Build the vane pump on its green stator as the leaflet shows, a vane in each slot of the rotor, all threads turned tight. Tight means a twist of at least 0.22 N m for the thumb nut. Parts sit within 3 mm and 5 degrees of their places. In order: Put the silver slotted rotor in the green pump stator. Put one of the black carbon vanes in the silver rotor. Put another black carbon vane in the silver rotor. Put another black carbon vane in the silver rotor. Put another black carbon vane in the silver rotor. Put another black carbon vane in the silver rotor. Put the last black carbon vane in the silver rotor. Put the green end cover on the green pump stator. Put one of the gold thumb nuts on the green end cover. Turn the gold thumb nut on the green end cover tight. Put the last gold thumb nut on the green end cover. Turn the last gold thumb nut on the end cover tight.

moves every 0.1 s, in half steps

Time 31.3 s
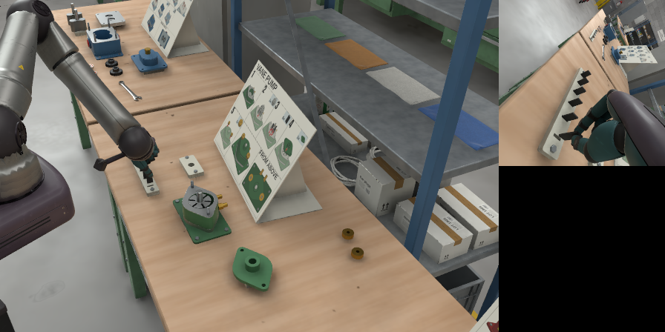C536 R433712536524595521458491590000t515538624i517553626m506544569r490540561l479540556e380602526

R570434461497478504500e562482497
R590432451497470506500e584494498
R601436443495464505500
R609444436495462505500
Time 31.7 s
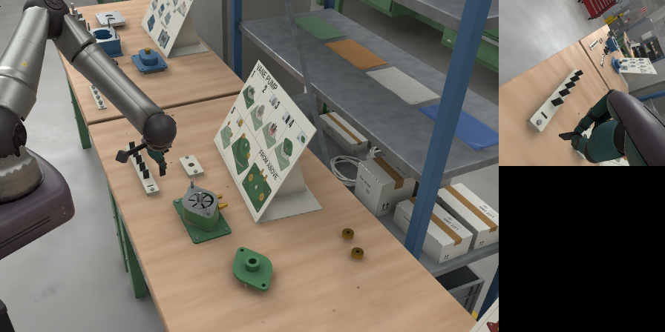C536 R445701530519595523445491583000t515538624i517553626m506544569r490541561l479540555e392600526

R613456433495460505500
R618470431495460507500
R613486433495462507500e638520463
R604502437495464505500e635504450
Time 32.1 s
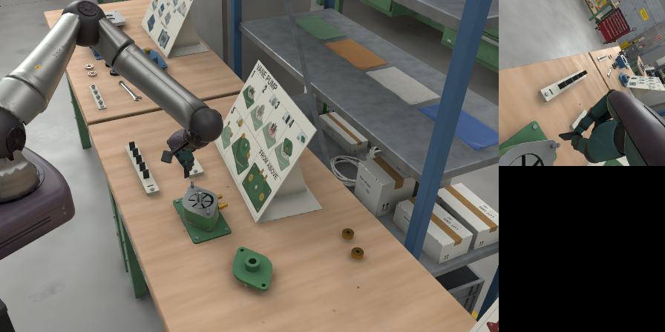C536 R464696519510597524428491568000t515538624i517553626m506544569r490541561l479540555e414603522

R582516451497472504500e612506453
R550532470e573514468
R523534486500492500500
hold
